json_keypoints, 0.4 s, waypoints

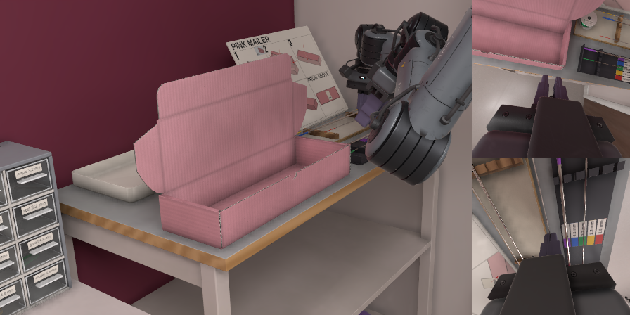R 587 -357 58, 8 1 -100, -99 9 -8, 1. L 422 -17 148, 56 -2 -83, -4 -100 0, 14. Base. Camera -98 1099 464, 58 -75 -31, -80 -60 -5
{"right": {"points": [577.3, -357.2, 177.7, 596.9, -357.4, 58.9, 576.4, -355.7, 57.3]}, "left": {"points": [354.5, -14.5, 247.0, 421.3, -34.1, 147.9, 422.7, 0.0, 147.9]}, "base": [0.0, 0.0, 0.000]}

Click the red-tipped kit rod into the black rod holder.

{"right": {"points": [499.9, -330.2, 174.5, 512.4, -327.4, 54.7, 489.5, -325.3, 54.5]}, "left": {"points": [355.8, -14.9, 248.1, 422.1, -34.8, 148.6, 423.5, -0.7, 148.5]}, "base": [-0.5, 0.3, 0.000]}
